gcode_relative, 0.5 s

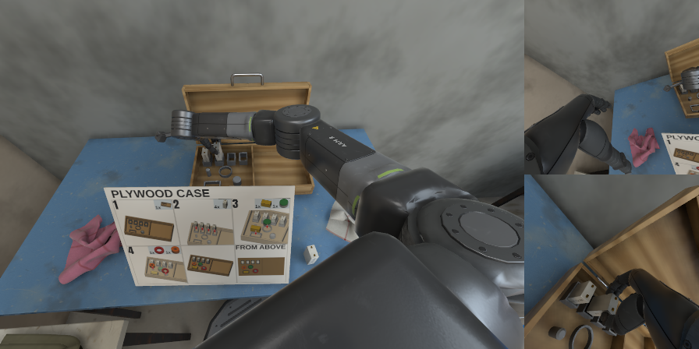R 622 -167 95, -12 -27 -96, 89 -45 1, 30, tips 15 24 124, 23 68 125, 6 68 124, -10 42 56, -22 42 51. L 454 197 496, 0 0 -100, -100 0 0, 96, tips 15 12 123, 21 -106 124, 4 -106 125, -13 -107 122, -28 -104 102. Base. Head -30 52. Camera 62 -36 647, 52 -31 -79, -50 -87 1

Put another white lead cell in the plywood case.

T1 G91 G1 X0.4 Y-0.3 Z-16.8 A0.0 B0.0 C-0.2 S10.8
T1 M100 (index) -0.2 0.0 1.0
T1 M100 (middle) -0.7 0.7 1.3
T2 G91 G1 X0.2 Y0.2 Z-0.1
